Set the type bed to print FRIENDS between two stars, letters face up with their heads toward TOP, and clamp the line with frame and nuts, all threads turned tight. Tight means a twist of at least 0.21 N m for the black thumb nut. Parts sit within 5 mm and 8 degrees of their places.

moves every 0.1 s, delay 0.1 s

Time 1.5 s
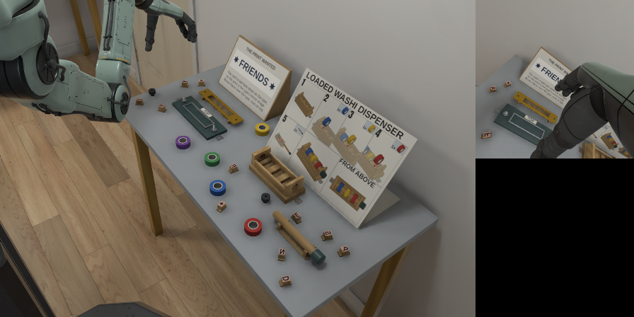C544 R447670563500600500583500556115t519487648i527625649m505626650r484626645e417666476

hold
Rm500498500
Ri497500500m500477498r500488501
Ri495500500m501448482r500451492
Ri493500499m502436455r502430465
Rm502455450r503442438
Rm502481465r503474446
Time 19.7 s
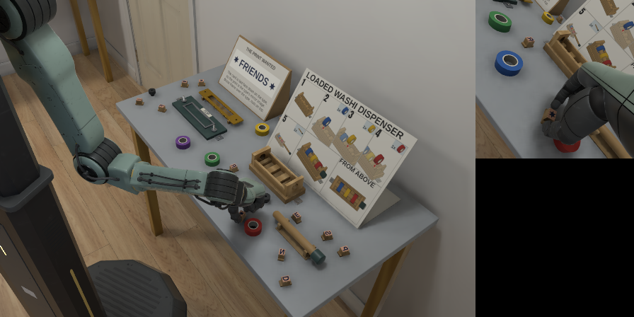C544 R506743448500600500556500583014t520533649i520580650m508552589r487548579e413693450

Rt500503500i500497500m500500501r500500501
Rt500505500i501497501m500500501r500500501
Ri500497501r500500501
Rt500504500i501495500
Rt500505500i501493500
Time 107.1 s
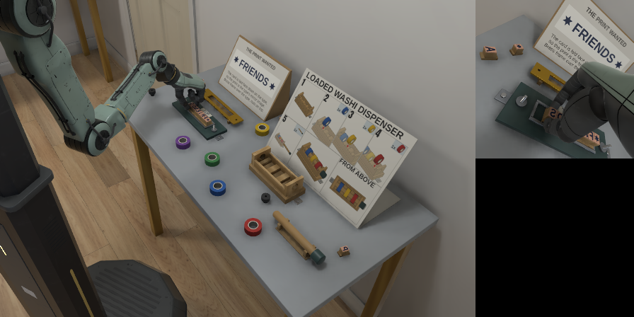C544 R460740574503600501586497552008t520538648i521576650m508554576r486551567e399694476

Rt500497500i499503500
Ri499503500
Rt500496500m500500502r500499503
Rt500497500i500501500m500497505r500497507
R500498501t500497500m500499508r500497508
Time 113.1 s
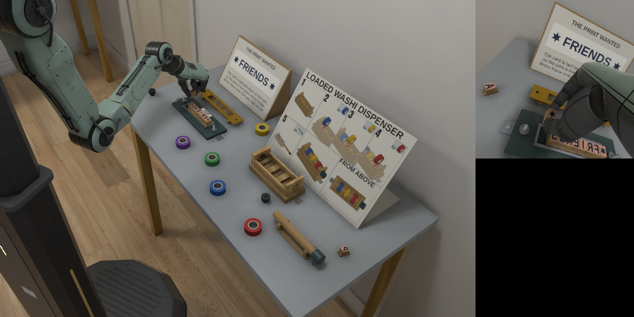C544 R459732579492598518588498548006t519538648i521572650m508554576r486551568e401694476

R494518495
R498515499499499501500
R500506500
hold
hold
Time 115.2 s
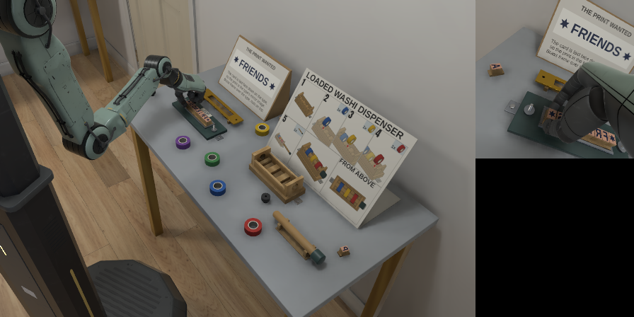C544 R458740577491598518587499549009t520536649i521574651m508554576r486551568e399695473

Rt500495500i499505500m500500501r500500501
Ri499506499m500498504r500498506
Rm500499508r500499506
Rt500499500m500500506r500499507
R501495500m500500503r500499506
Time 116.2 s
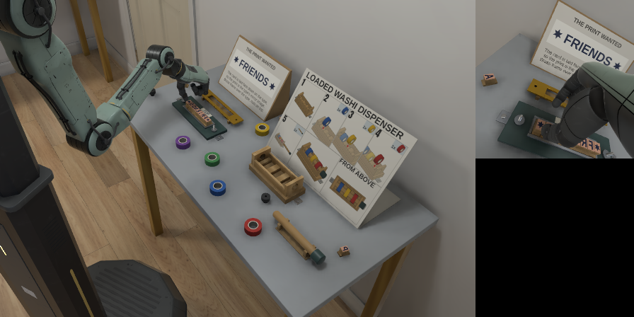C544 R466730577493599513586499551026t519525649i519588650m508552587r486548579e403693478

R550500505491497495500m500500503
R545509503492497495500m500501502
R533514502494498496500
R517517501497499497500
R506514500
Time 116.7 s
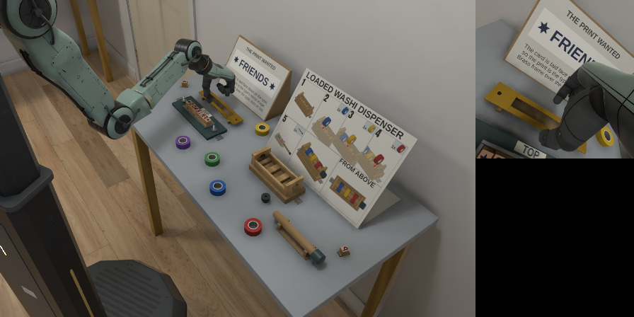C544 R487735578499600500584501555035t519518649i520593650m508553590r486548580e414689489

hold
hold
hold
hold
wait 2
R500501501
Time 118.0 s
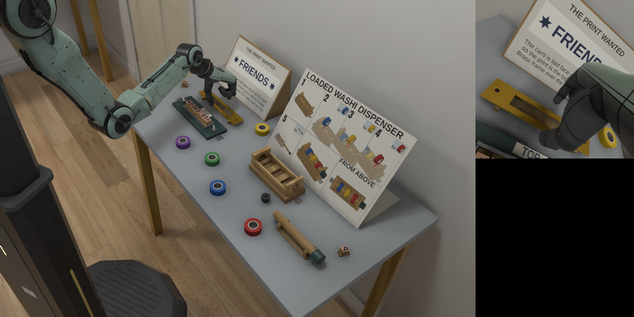C544 R487737578500600500584500555036t519518649i520593650m508553590r486548580e413689488

R500511500
R500512500t500502500i500499500
R500510500t500504500i500497500
R500507500t501509499i501493499m500500497r500500497
Rt500501500i500499500m499500500r501500500
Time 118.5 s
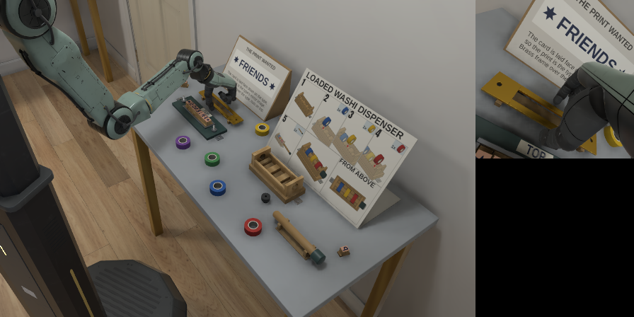C544 R487743578500600500584500555032t519521649i520591650m508553589r486548580e413689488

Rt500498500m500500501r500500501
Rt500499501i499501501
R500500500499500500500t500504500i500496500
hold
Rt500505500i500495500
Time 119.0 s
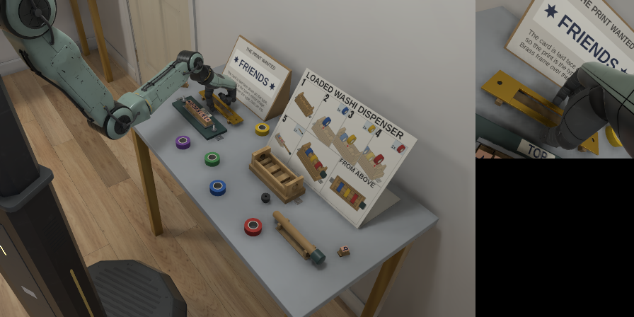C544 R487743578500600499584500555027t520524649i520588650m508553590r487548580e413689488

Rt500499500i500496500
Rt500499500i500496500
Rt500504499r500500499
Rt501513498i501490498m500500497r500500497
Rt501519496i502483496m500499496r500500496
Rt502519496i503482496r500500496
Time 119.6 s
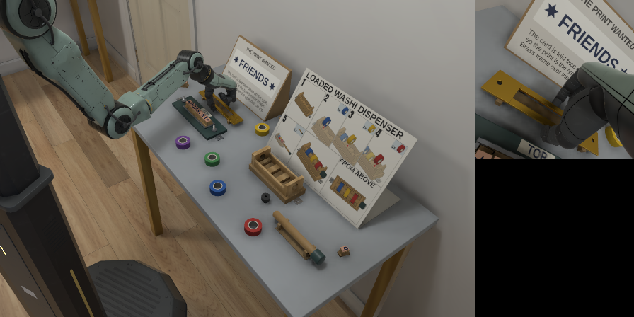C544 R487743578500600499584500555023t519526648i520585650m508553588r487549578e413689488

Rt502520496i503481496m500500496r500500497
Rm500500496r500500497
Rm500500496r500500497
Ri502482495m500500496r500501497
Rm500500496r500501497
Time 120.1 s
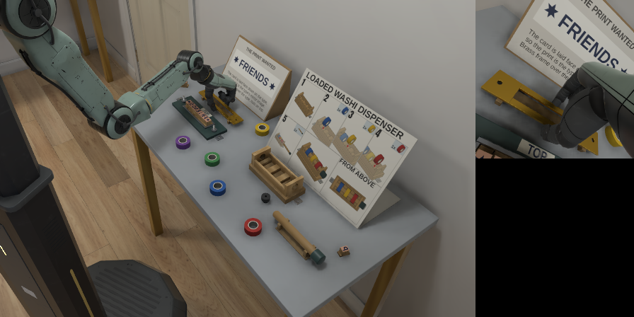C544 R487743578500600499584500555022t520527649i520584650m508552582r487549573e413689488

R500498500
R500489499m500501497r500501497
R498478499
R493470495
R485469489m500501499r500502499
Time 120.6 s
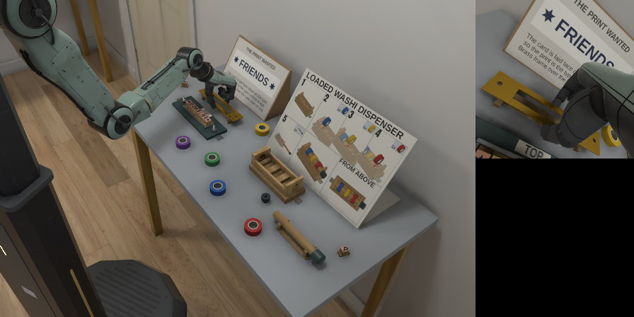C544 R486737577500600500584500555023t520527649i520584650m508553577r486550568e412690488

R474477481
R466488475
R466500476
R472508480
R483514487
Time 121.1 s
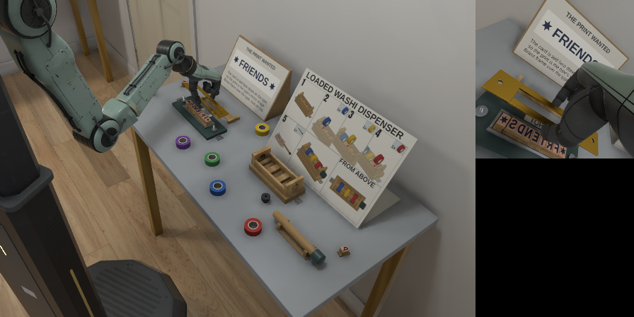C544 R471730567501600500584499555023t520527649i520584650m508554576r486552568e402694475

R493515495499500501500
R498509499
R500502500500500501500
hold
hold
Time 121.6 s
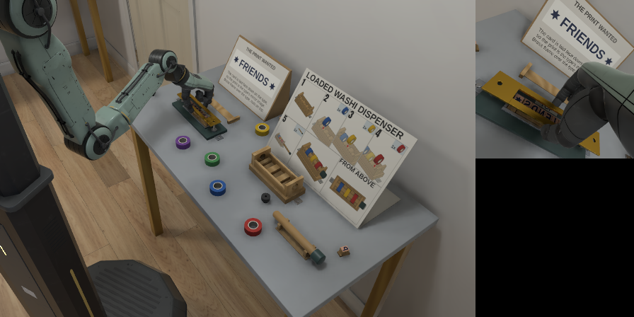C544 R467735564499600499584501555023t520527649i520584650m508554576r486552568e400695473

hold
hold
R499500499501500500500
R499502499501499500500
R500502499501499500500
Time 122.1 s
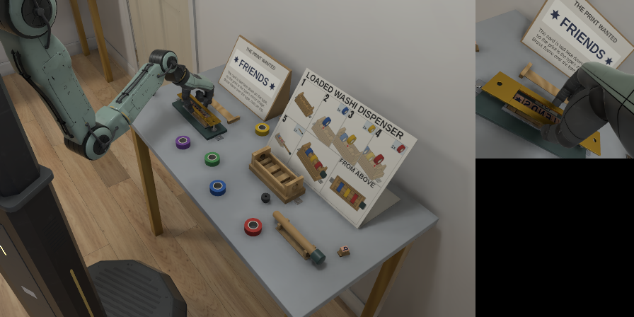C544 R467736564499600500583501555023t520527649i520584650m508554576r486552568e400695472

R500501500
R499502500
R499503500
R500503499t501519496
R500503499
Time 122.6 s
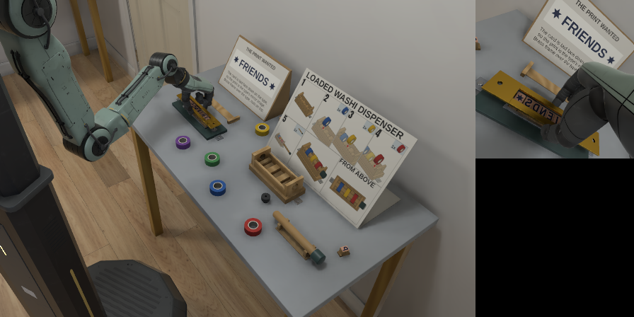C544 R467737564499600500583500555023t520527649i520584650m508554576r486552568e400695472

R500505500
R500505500
R500505500
R500504500
R500503500
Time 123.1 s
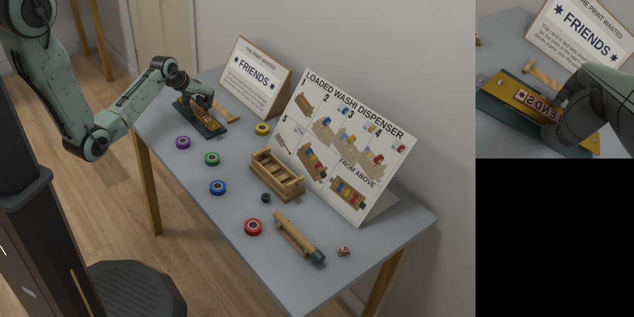C544 R467741564499600500583500555023t520527649i520584650m508554576r486552568e399695471

hold
hold
R500499500
hold
hold
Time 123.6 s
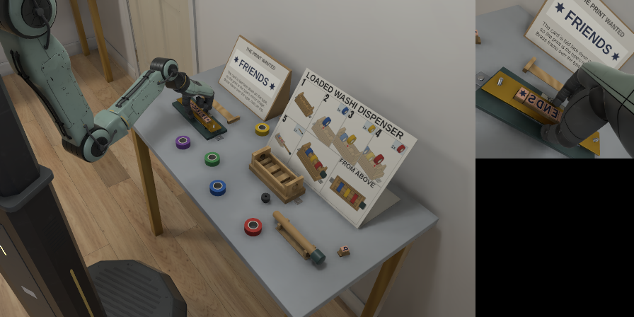C544 R467741564499600501583500555023t520527649i520584650m508554576r486552568e399695471

R500500500t500515497i502486497
Rt500505499i501495499
Rt500499500i500501500
hold
Ri500501500
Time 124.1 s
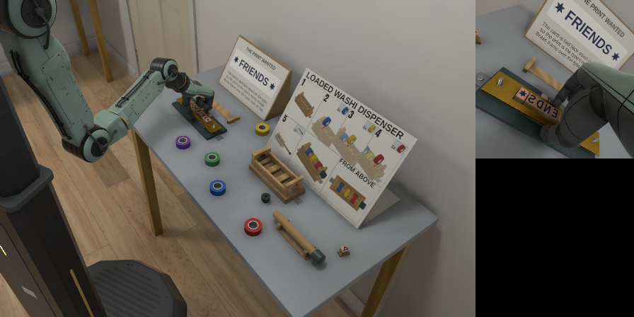C544 R467741564499600501583500555026t519525649i520586650m508554576r486552568e399695471

Rt501500500i500501500
Rt500498500i500503500
Rt500493500i500507500m500499504r500498503
Ri500507500m500500507r500497507
Rt500497500i500503500m500500507r500497508
Rm499500507r500499507
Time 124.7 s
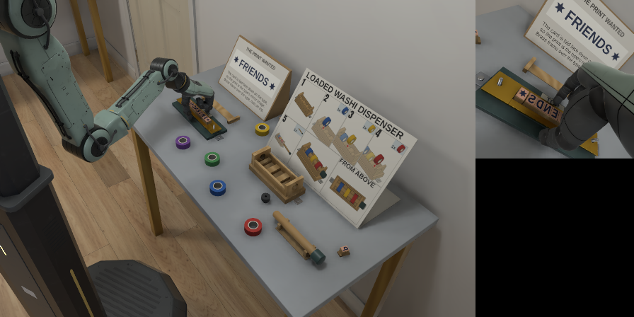C544 R467741564499600501583500555036t519519649i520593650m508554582r487549574e399695471

Rm499499506r500499505
R499498500m500499505
R499489500r500500502
R500479498t500502500i500499500
R503473491500503500500t500505500i500495500
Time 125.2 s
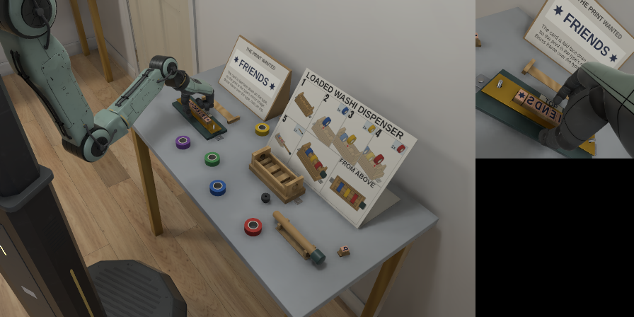C544 R467737564499600501583500555034t519520649i520592650m508552589r487548579e400695471

R507471480500507500500t500505500
R512476464500513500500t500505500i500495500
R517483449499518500500t500501500i500499500
R521491442499520501500t500505499i500494499m500500499r500500499
R524497440499521500500t500501500i500499500m500500501r500499500
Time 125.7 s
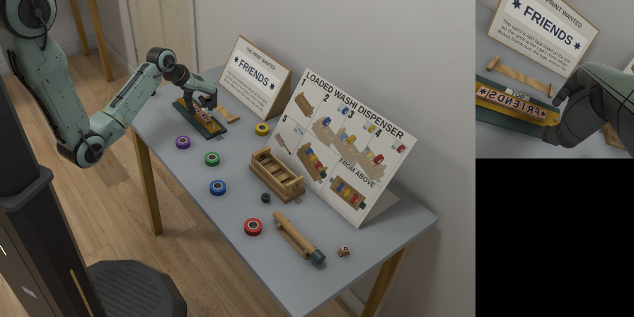C544 R474725542499600502595500532025t520526649i520586650m508552589r487549580e396696464

R526500441499522500500t500503500i500498500m500500501r500499500
R527501441499522500500t500509499i501492499m500500498r500500498
R529501442498522500500t500502500i500499500m499500500r500501500
R531501443498522500500t500498500i500502500m500500501
R534500445499523499500i499505501
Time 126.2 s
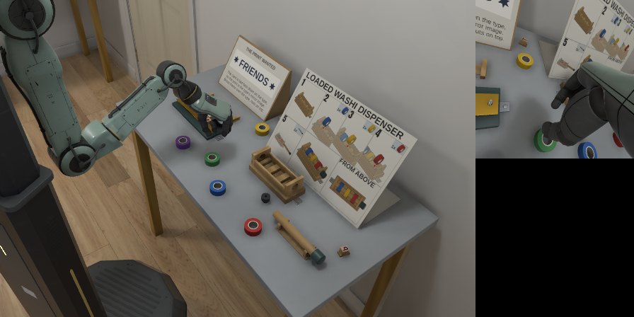C544 R489725510499600502600501491018t520530648i520583650m508552589r487549579e393696460

R536500445498523499500r500500501
R537501446498522500500
R538501448498522500500
R540503449498522499500
R541506451498521499500
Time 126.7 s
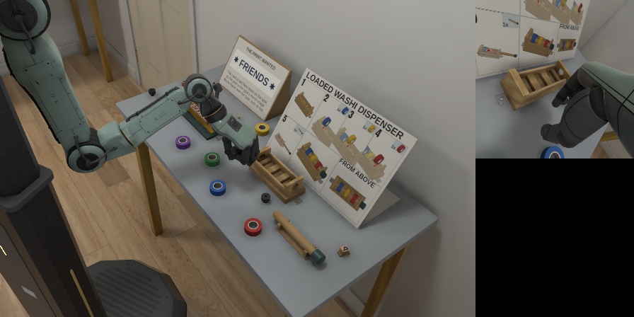C544 R509726481499600501587501451022t520528649i520586650m508552590r487549580e404695463

R539512456499520499500
R533517464499517499500
R522520476498511499500
R511519489498505499500
R504511496499502499500
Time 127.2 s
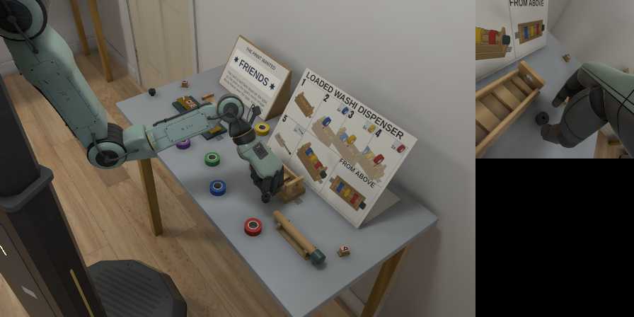C544 R523735464499600500572501431022t520528649i520586650m508552590r487549580e416693464

R500504499
hold
hold
R501504500
R500509500
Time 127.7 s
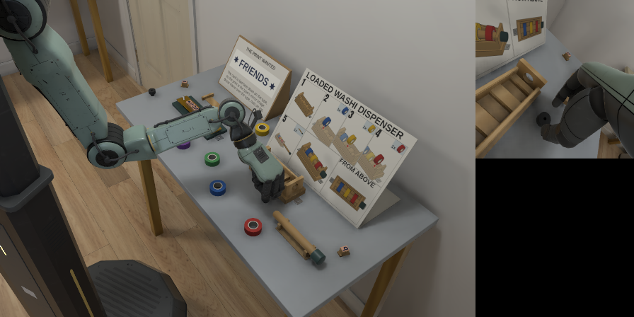C544 R523737464500600500572500430022t520528649i520586650m508552590r487549580e415693464

R500513500
R500514500500501500500t500501500i500497500
R500511500t500504499i500496499m500500499r500500499
R500508501t500501500i500498500m499500500r500499500
hold
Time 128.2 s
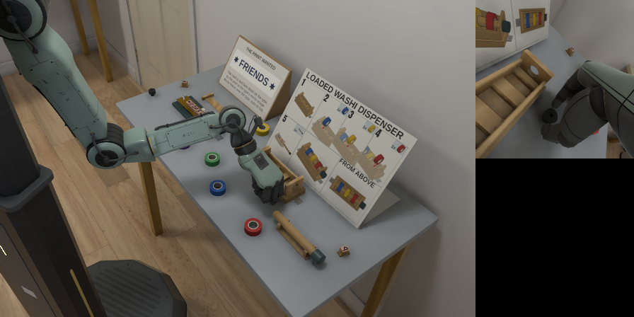C544 R523743464500600500571500430019t520529648i520583650m508552589r487548580e415693464

hold
Ri500498500
Rt500504500i501495500r500501500
Ri501494500
Rt500504500i500494500
Rt500504500i500494500
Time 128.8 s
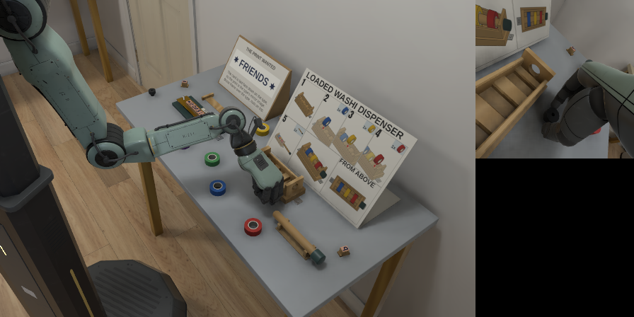C544 R523743464500600500571500430014t520532648i521579650m507552590r487549580e415693464

Ri500494500
Rt499500500i500498499
Rt500504499i501495498m500500499r500500499
Rt500508498i501492497m501500496r500500496
Rt501511497i501491497
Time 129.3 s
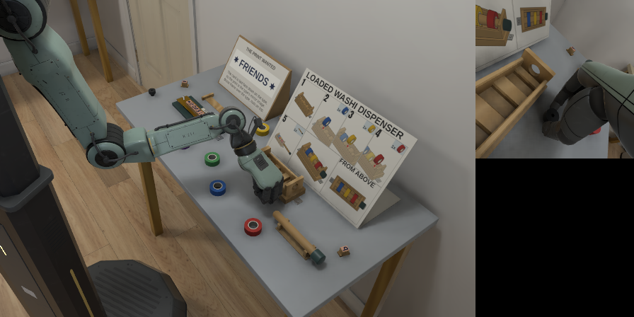C544 R523743464500600500571500430012t519533649i521575650m507552589r487549579e415693464

Ri501491498m500500496r500500496
Rm500500496r500500497
Rm500500496r500500497
Ri502490497m500500496r500500497
Rm500500496r500501497
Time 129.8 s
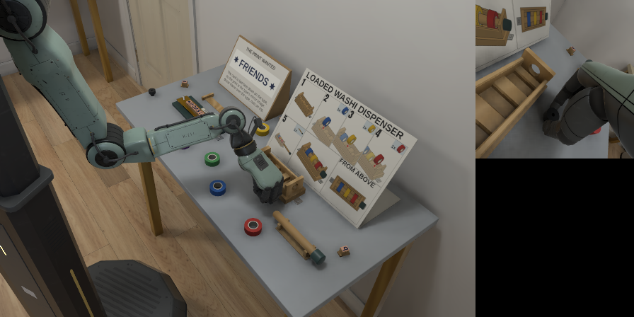C544 R523743464500600500571500430010t520535648i521575650m508553582r487549573e415693464

R500498500
R499489500500499500500t501509498m500500497r500501497
R496478503500498500500m500501497r500501497
R487473513500493500500
R477475524499486500500
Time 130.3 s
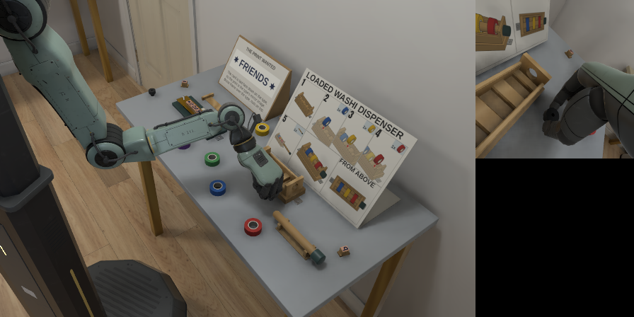C544 R522736465500600500573500432011t520534648i521574650m508553577r487550569e413694464

R467481534499479500500m500501499r500501499
R461488543500475500500
R460494549500473500500
R463498551500472500500
R466499553501471501500
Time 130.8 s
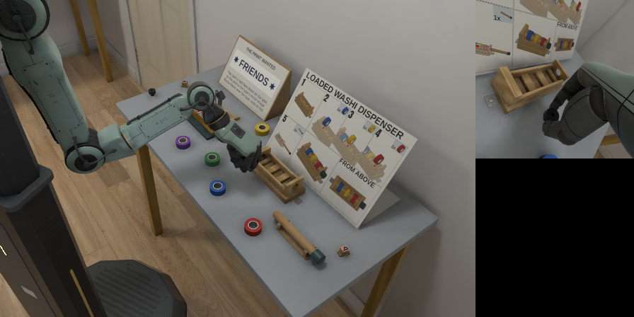C544 R504728488502600498595498469011t520534648i521574650m508555576r486552567e395696460

R468500555501471501500
R471500556501472501500
R474500558501472500500
R477500559501472500500
R480501559501473501500
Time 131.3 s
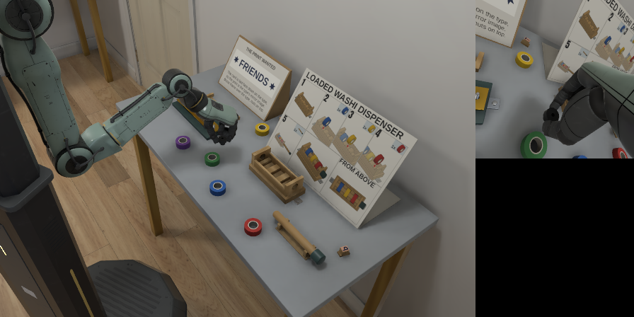C544 R488728519503600499597498522011t520534648i521574650m508555576r486552567e393696459

R485503554502475501500
R489505545502479501500
R493508530501487500500
R497511515501493500500
R499508506
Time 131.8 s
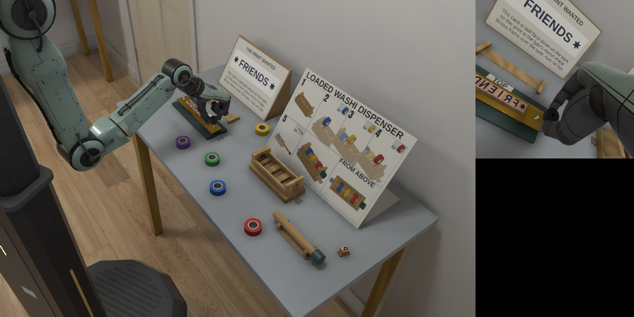C544 R482731542503600499583498555011t520534648i521574650m508555576r486552567e398696464

hold
hold
R500503501500500501500
R501505501
R501505501500500501500
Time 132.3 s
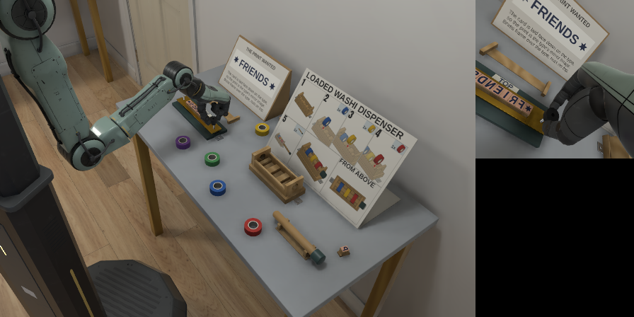C544 R482733543501600500582499557011t520534648i521574650m508555576r486552567e398696465

R500505500
R500506500
R500507500
R500505500
R500503500
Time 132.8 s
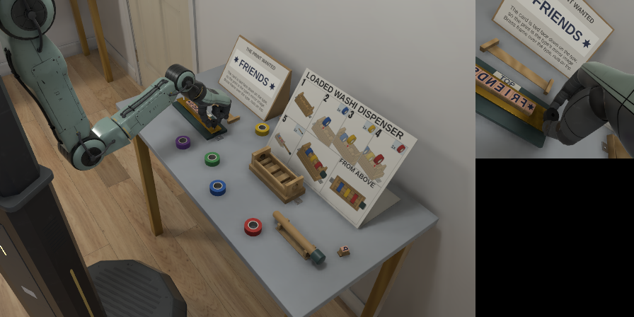C544 R482736543501600500582499557011t520534648i521574650m508555576r486552567e398696465

R500502500
hold
Rt502510498i501491498
hold
Rt502507499i501493498
Rt500502499i500497499
Rt500499500i500500499
hold
Rt500499500i500501500
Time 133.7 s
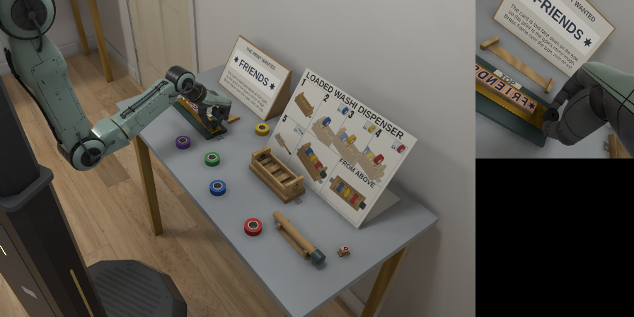C544 R482737543501600500582499557013t520533648i521576650m508555576r486552567e398696464

Rt500499500
Rt500497500i500503500
hold
Rm500500501r500500501
Rt499500500i499503500m500499506r500498505
R499500501t500501500m500499507r500497508
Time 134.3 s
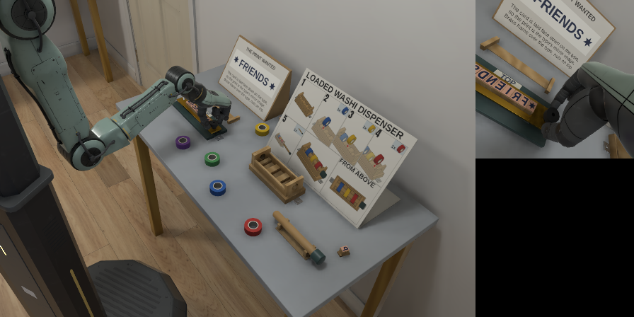C544 R482737543501600500582499557018t520530648i521580650m508554578r487551569e398696464

R494501508m500500507r500497508
R489502513500499501500m500500503r500499506
R488501506m500500503r500500504
R491500496m500500503
R500500486
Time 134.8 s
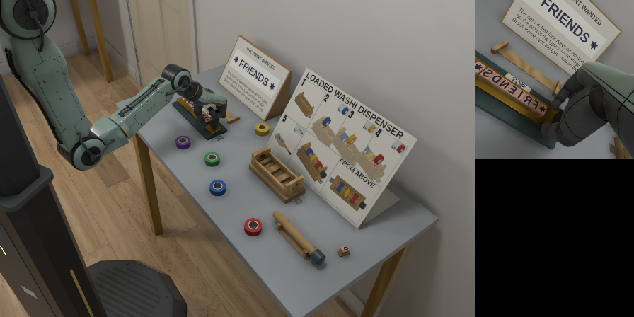C544 R478737546500600500582500557017t520531648i520582650m508553585r487548579e397696464

R509499480m499500503r500500501
R509500476
R506501477
R514501494i500492499m500499501
R522500514i500492499m500499501
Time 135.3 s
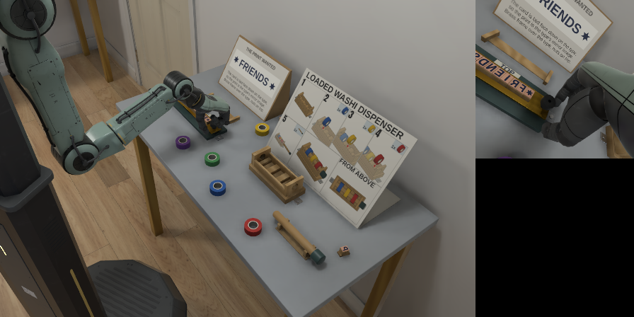C544 R483737537500600501582500558018t520531648i520583650m508553588r487548580e396696462

R512499524i500497500
R496500524i500501500m500500501
R492500523
R492500522
R485500507t509511500
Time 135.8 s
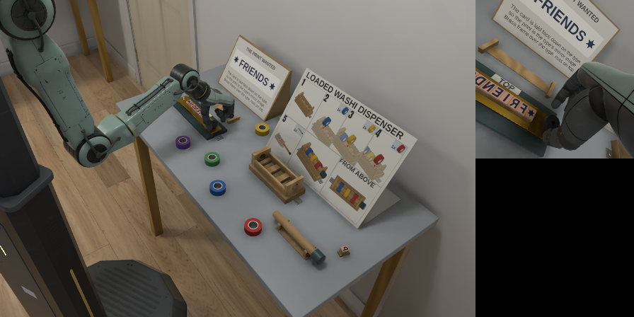C544 R483737548500600500582500558026t516522649i520582650m508552590r487548580e402695468

R479500489t506513499
R489500478t502506499
R504499475t499500500
R507500476t498498500
R506502478i499494499
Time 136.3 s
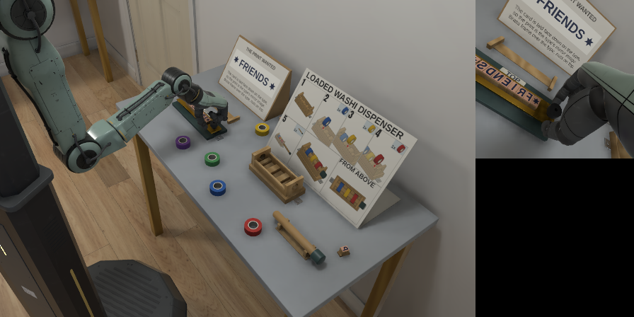C544 R480737539500600501582499558019t520532648i520589651m508552590r487548580e395696462

R514502495t499498500i500491499
R522500514i500492499
R512499523i500498500
R496500523i500501500
R492500523
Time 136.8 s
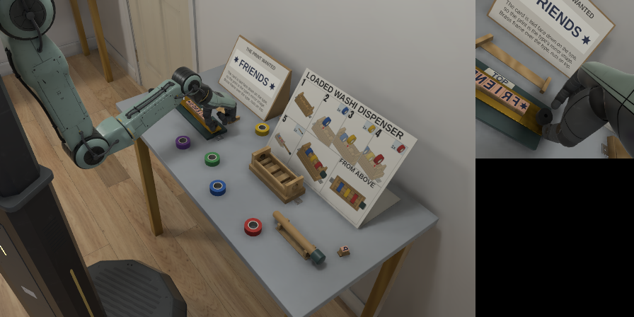C544 R486737544499600500582501558022t514526648i520581650m508552590r487548580e401695467

R492500522t506506500
R485500507t508512500
R479501489t506513499
R489501478t502506499
R504499475t499500500
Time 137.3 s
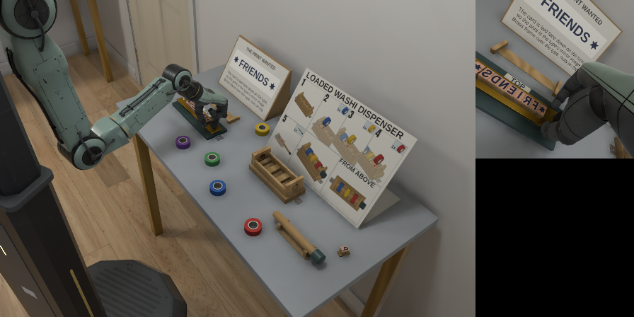C544 R478737544500600500582500558015t522533648i520582650m508552590r487548580e396696463

R507499476t498497500
R506502478i499494499
R514501495i500491499
R522500514i501492499
R512499523i500498500
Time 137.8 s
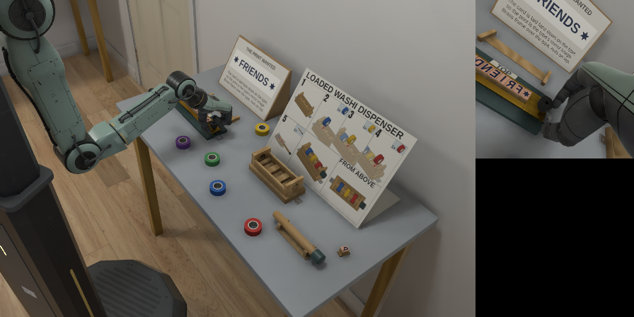C544 R486737539500600501582500557017t520531648i520581650m508552590r487548580e399696464

R496500523i500501500
R492500523
R492500523
R485500507t509511500
R479500488t506513499
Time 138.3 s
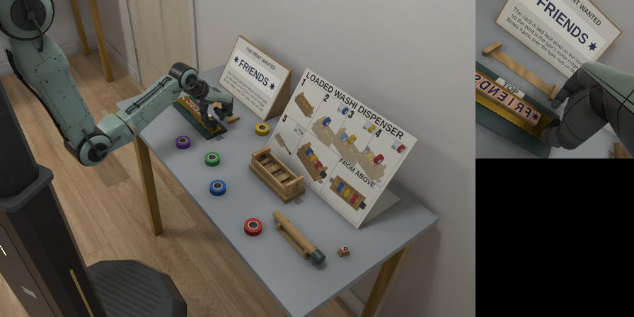C544 R480737548500600500582500558018t520530649i520581650m508552590r487548580e400695467

R489500478t502506499
R504499476t499500500
R507500476
R506502477
R514501494t499499500i500491499
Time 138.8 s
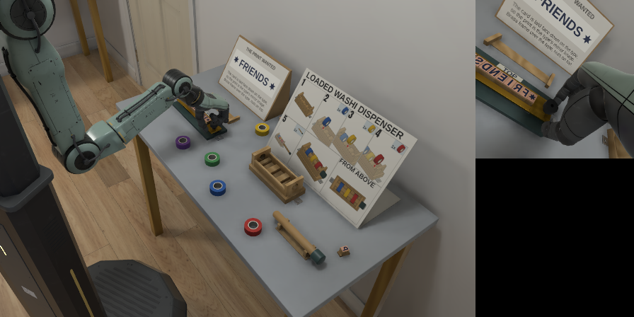C544 R481737537500600501582500558019t520532649i520587650m508552590r487548580e394696461

R522500514t499499500i500492499
R512500523i500498500
R496501524i500501500
R491500524
R492499523t507505500
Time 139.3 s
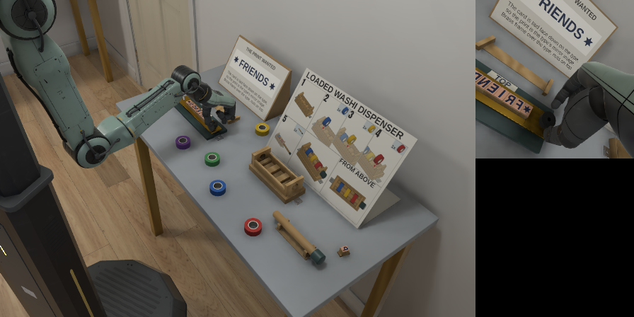C544 R484737546499600500582501558026t512521649i520581650m508552590r487548580e401695467

R485500507t509511499
R479501488t506513499
R489500477t502506499
R504499475t499500500
R508500476t498497500
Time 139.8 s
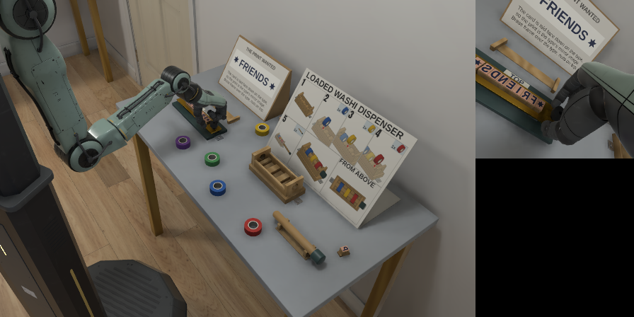C544 R480737541500600501582499558019t521533648i520588651m508552590r487548580e396696462

R506501478
R514500495i500491499
R522500514i500492499
R512500523i500498500
R496500524i500501500
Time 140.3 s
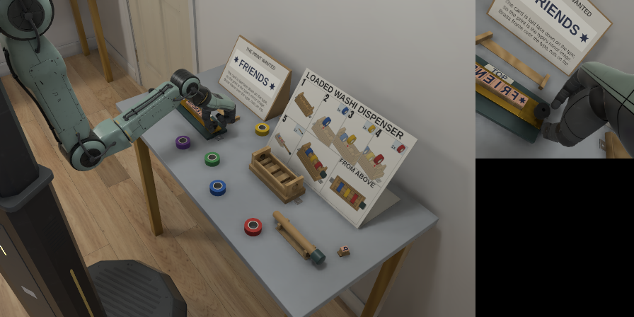C544 R486737543499600500582500557019t516528648i520580650m508552590r487548580e400695466

R491499523
R492499522t506506500
R485500507t508512500
R479501488t506513499
R489501477t502506499
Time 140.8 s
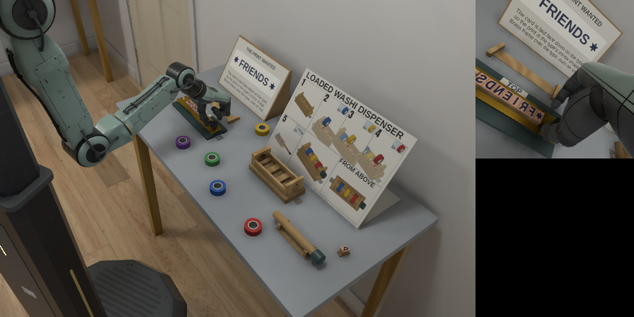C544 R479737547500600500582500558016t521532649i520581650m508552590r487548580e398696465

R504499476t499500500
R508499476t498497500
R505501477
R510501491t499498500i500491499
R515500506i500492499
